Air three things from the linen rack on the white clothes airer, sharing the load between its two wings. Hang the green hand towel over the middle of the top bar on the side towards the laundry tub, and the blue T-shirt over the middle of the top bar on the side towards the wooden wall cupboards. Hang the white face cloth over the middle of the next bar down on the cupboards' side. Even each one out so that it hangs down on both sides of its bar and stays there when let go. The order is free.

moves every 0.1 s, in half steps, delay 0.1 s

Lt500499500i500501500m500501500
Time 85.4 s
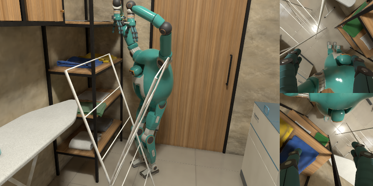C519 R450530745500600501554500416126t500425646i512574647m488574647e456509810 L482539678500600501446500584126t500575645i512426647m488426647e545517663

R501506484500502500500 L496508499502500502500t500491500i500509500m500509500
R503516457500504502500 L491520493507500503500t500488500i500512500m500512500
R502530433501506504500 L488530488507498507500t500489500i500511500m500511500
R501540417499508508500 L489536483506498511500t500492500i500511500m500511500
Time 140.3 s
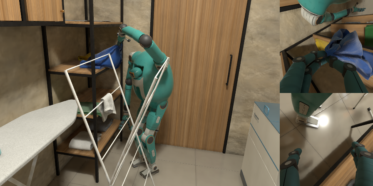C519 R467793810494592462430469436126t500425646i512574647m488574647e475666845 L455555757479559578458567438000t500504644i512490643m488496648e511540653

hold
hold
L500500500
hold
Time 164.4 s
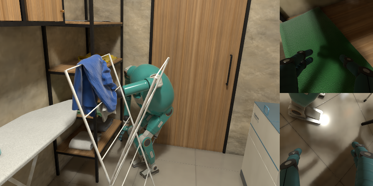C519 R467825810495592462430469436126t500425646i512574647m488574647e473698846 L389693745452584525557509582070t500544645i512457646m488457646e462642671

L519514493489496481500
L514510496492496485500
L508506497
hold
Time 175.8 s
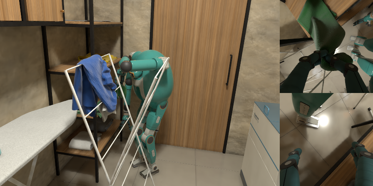C519 R467793810495592462430469436126t500425646i512574647m488574647e475666845 L454645736473595483575532559001t500507644i512495648m488483643e475590672

L480466461496504511500e519440467
L475452445494506513500e529446455
L474444437494506513500t500471481
L475436433494506515500
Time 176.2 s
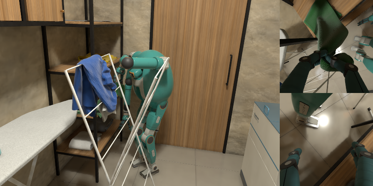C519 R467793810495592462430469436126t500425646i512574647m488574647e474666845 L449638727465592481574539555001t500507644i512495648m488483643e481579663

L477428433493506517500
L482422436492504515500t500471481
L486418437492502515500
L491416443494502515500
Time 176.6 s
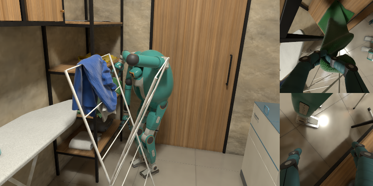C519 R467793810495592462430469436126t500425646i512574647m488574647e475666845 L444622713454586479570550551001t500506644i512494648m488482644e491571652

L496414446494504513500
L502412449494502513500e558454469
L507410452494502515500e560456470
L512408458496502515500e561460474
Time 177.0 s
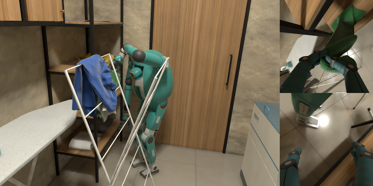C519 R467793810495592462430469436126t500425646i512574647m488574647e474666845 L443606702447581477567557548001t500506644i512494648m488482644e500564646

L518410461496502513500
L525406464496500515500
L527408467497500517500
L532406473497502519500
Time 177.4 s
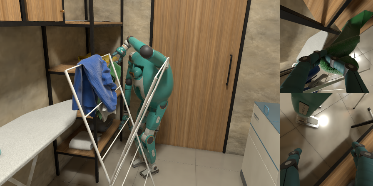C519 R467793810495592462430469436126t500425646i512574647m488574647e475666845 L447586694438575476561565545000t500506644i512494648m488482644e513556641

L535406476495502519500
L536406482495502521500
L533406489495502523500
L529404493496502525500m500510496e549472502
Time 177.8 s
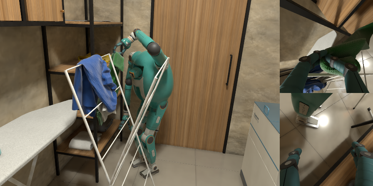C519 R467793810495592462430469436126t500425646i512574647m488574647e475666845 L454563688426562475550576542000t500505644i512494648m488483644e528550639

L530402495496500525500m500510496
L532404497496500525500
L534408499494500525500
L536410498494500525500
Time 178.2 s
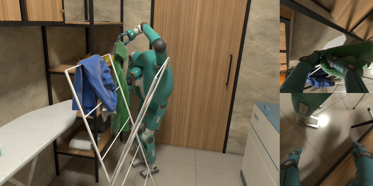C519 R467793810495592462430469436126t500425646i512574647m488574647e475666845 L461542687416547474535585540000t500505643i512493649m488483644e537544640

L538416498496500525500i500532481
L536428496495500523500
L534440495497500519500
L530452495496498515500
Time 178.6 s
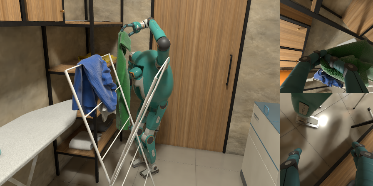C519 R467793810495592462430469436126t500425646i512574647m488574647e475666845 L468526686409533473522590537000t500505643i512493649m488483644e542542640

L524464496498498510500t500472482
L514480498499500506500
L506492499499500504500
hold
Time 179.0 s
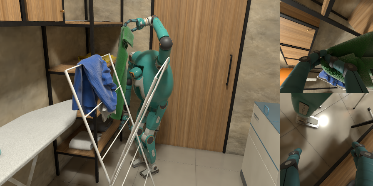C519 R467793810495592462430469436126t500425646i512574647m488574647e474666845 L473518685407525472514592536000t500504643i512493649m488483644e545542641

hold
hold
hold
hold
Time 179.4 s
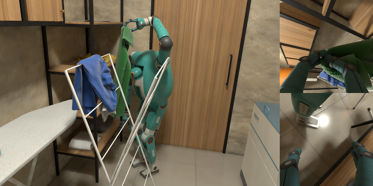C519 R467793810495592462430469436126t500425646i512574647m488574647e474666845 L473518685407524472513593535000t500504643i512493649m488483644e545542641

L519482493499498504500
L542464485498494510500
L563450478496492515500
L573446474497492519500
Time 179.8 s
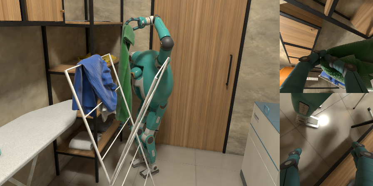C519 R467793810495592462430469436126t500425646i512574647m488574647e474666845 L477514684407521470510593535000t500504643i512493649m488483644e548541641

L579444472495492521500e565508502
L582444467495490521500e565510504
L584444465495490521500e553514502
L583444463495488521500m500511495e547514503
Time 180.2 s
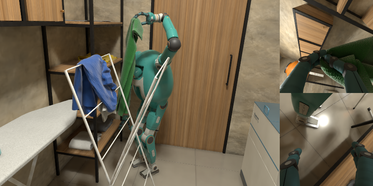C519 R467793810495592462430469436126t500425646i512574647m488574647e474666845 L493502677407506463494595532000t500504643i512492649m488482644e561543641

L578448457497486519500e547516503
L573452448499484518500
L554458431500482516500
L531464414504480512500
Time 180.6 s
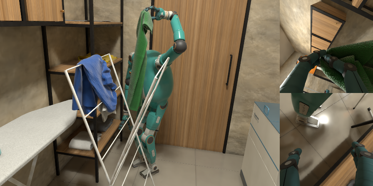C519 R467793810495592462430469436126t500425646i512574647m488574647e474666845 L511490667411493455478593529000t500504643i512492649m488482644e571547641

L509474401505478507500
L496482397505478503500
L490488396505478503500
L486490397505478503500
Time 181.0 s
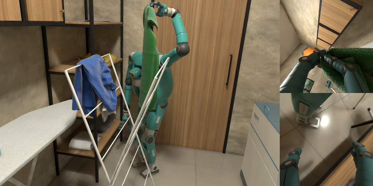C519 R467793810495592462430469436126t500425646i512574647m488574647e474666845 L514484644421490440468591527000t500504643i512492649m488482644e576552640

L484496397506478501500
L482500398506480501500
L482504398504480501500
L484506397504480499500e502506498
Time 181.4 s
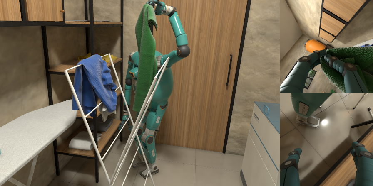C519 R467793810495592462430469436126t500425646i512574647m488574647e474666845 L511484621431493428463589526000t500504643i512492649m488482644e576554639

L486510395504480499500
R500500500 L488514397504482501500
L488520397504482499500
L492522400502480500500
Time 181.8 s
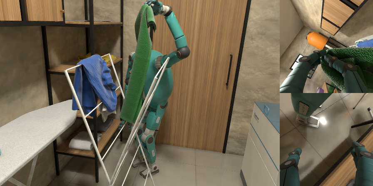C519 R467793810495592462430469436126t500425646i512574647m488574647e474666845 L508486601440496420461589524000t500504643i512492649m488482644e576555638

L497524403502480500500
L502526409502482500500
L508528420502484498500
L512528433504484497500
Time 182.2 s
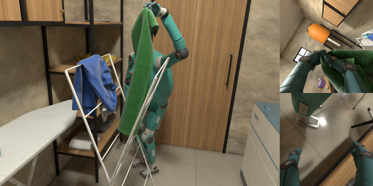C519 R467793810495592462430469436126t500425646i512574647m488574647e474666845 L508492577454498411459589520000t500503643i512492649m488483644e573557637

L516524449504486499500
L515520465502490500500
L511512482500494498500
hold
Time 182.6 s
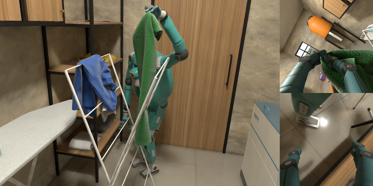C519 R467793810495592462430469436126t500425646i512574647m488574647e474666845 L511498566462501408458589518000t500503643i512492649m488483644e574558636

hold
hold
hold
L500498500
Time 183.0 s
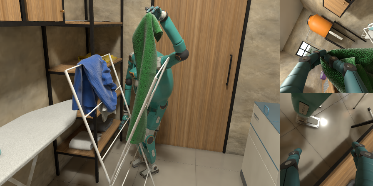C519 R467793810495592462430469436126t500425646i512574647m488574647e474666845 L512498566462501408459589518000t500503643i512492649m488483644e574558636

L502500500
L519512493504496499500
L540526484508492497500
L557538477510488496500
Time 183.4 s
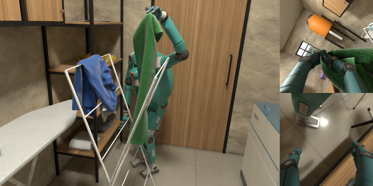C519 R467793810495592462430469436126t500425646i512574647m488574647e474666845 L513499566463502407459589518000t500503643i512492649m488483644e575559637

L567544475512486496500
L569546477514486496500
L569546477514486496500
L569546477512486496500
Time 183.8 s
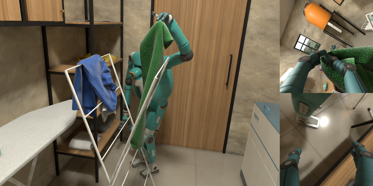C519 R467793810495592462430469436126t500425646i512574647m488574647e474666845 L529509560473512404460589522000t500503643i512492649m488483644e586560641

L569548477512486496500
L570548479514486496500
L568548479514486496500e529506518
L568548481512486496500e527508516
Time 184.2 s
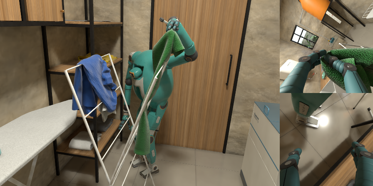C519 R467793810495592462430469436126t500425646i512574647m488574647e474666845 L544520555484521404460588526000t500504643i512492649m488483644e594561646

L570550481512486498500
L570552481514486498500
L570550483514486498500
L568552483512486500500
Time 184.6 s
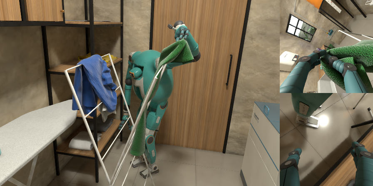C519 R467793810494592462430469436126t500425646i512574647m488574647e474666845 L559531551494530405458586530000t500504643i512492649m488483644e600562650

L568552483512484500500
L569552485512484500500
L569554485512486500500
L569556485512486500500
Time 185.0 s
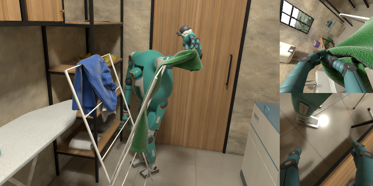C519 R467793810495592462430469436126t500425646i512574647m488574647e474666845 L572542548503538407455583533000t500504643i512492649m488483644e603563653

L567558486514486500500
L565558488512486500500
L561560488512488498500
L557566491514488498500
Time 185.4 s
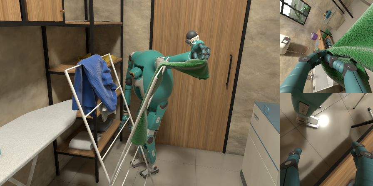C519 R467793810495592462430469436126t500425646i512574647m488574647e474666845 L587554545512546412452580535000t500503643i512492649m488483644e606563656

L547572491514488500500
L525580494516490500500
L506586497518492499500e496508490
L491586497518494499500
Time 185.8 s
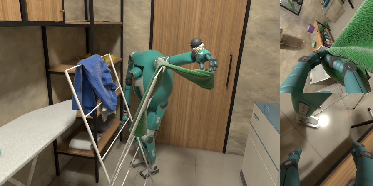C519 R467793810495592462430469436126t500425646i512574647m488574647e474666845 L597570543519555419449576540000t500503643i512492649m488483644e607564657

L484586499516496500500
L480586501518496499500
L478586503518496499500
L477586506518498499500
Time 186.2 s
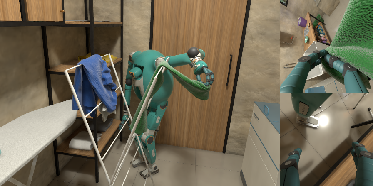C519 R467793810495592462430469436126t500425646i512574647m488574647e474666845 L593591544523566428448570548000t500503643i512492649m488483644e605565654

L473584506516498500500
L471582509516498500500
L471582509516498498500
L475576508514498498500
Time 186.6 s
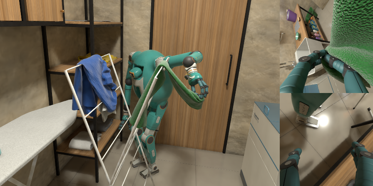C519 R467793810495592462430469436126t500425646i512574647m488574647e474666845 L588607545524573436448565555000t500503643i512492649m488483644e602565652

L475570508514498498500
L479556509512498498500
L483544507508498501500
L490526504
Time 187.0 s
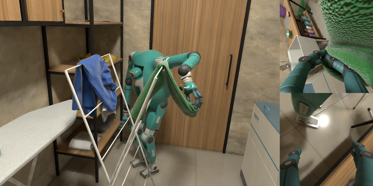C519 R467793810495592462430469436126t500425646i512574647m488574647e474666845 L583622547526578444448561560000t500503643i512492649m488483644e598565647

L498510500502500500500
hold
hold
hold
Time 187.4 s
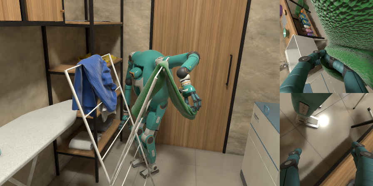C519 R467793810495592462430469436126t500425646i512574647m488574647e474666845 L582626548526579445447559561000t500503643i512492649m488483643e596565646

hold
hold
Lt500477485i500529484m500509497
Lt500496495i500510492m500501500
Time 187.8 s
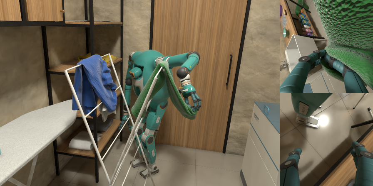C519 R467793810495592462430469436126t500425646i512574647m488574647e474666845 L582626548526579445447559561000t500503643i512492649m488483643e596565646

Lt500518501i500487497m500491502
Lt500526503i500479498m500488503
Lt500529504i500477499m500488503
Lt500516501i500486500m500494501
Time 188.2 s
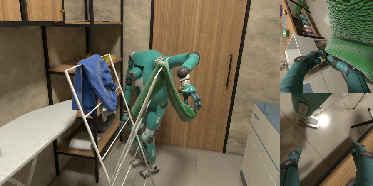C519 R467793810495592462430469436126t500425646i512574647m488574647e474666845 L582626548526579445447559561019t500516644i512484646m488477645e596565646

Lt500505500i500495500
Lt500499500
hold
hold
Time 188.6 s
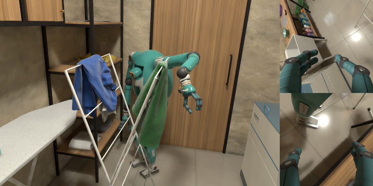C519 R467793810495592462430469436126t500425646i512574647m488574647e474666845 L582626548526579445447559561043t500531645i512471647m488471646e596565646

hold
hold
hold
hold
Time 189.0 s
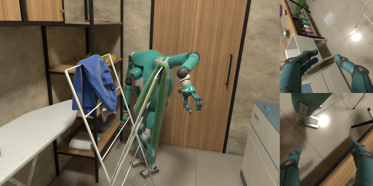C519 R467793810495592462430469436126t500425646i512574647m488574647e474666845 L582626548526579445447559561042t500530646i512471647m488471646e596565646

hold
hold
hold
hold
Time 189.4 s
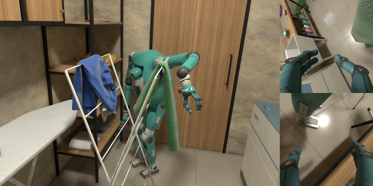C519 R467793810495592462430469436126t500425646i512574647m488574647e474666845 L582626548526579445447559561042t500530646i512471647m488471646e596565646

hold
hold
hold
hold
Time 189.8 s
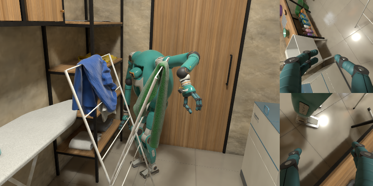C519 R467793810495592462430469436126t500425646i512574647m488574647e474666845 L582626548526579445447559561042t500530646i512471647m488471646e596565646

hold
hold
hold
hold
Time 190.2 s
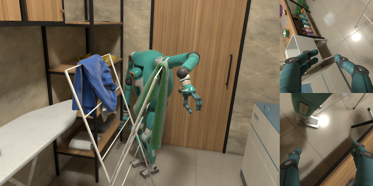C519 R467793810495592462430469436126t500425646i512574647m488574647e474666845 L582626548526579445447559561042t500530646i512471647m488471646e596565646

hold
hold
hold
hold
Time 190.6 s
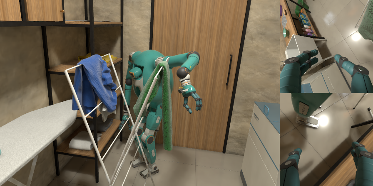C519 R467793810495592462430469436126t500425646i512574647m488574647e474666845 L582626548526579445447559561042t500530646i512471647m488471646e596565646

hold
hold
hold
hold
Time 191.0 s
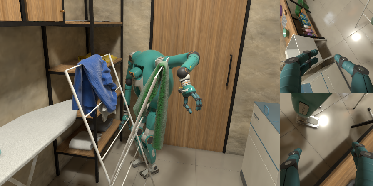C519 R467793810495592462430469436126t500425646i512574647m488574647e474666845 L582626548526579445447559561042t500530646i512471647m488471646e596565646

hold
hold
hold
hold
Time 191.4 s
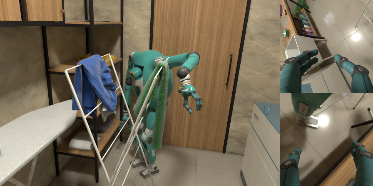C519 R467793810495592462430469436126t500425646i512574647m488574647e474666845 L582626548526579445447559561042t500530646i512471647m488471646e596565646

hold
hold
hold
hold
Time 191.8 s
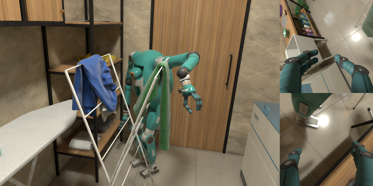C519 R467793810495592462430469436126t500425646i512574647m488574647e474666845 L582626548526579445447559561042t500530646i512471647m488471646e596565646

hold
hold
hold
hold
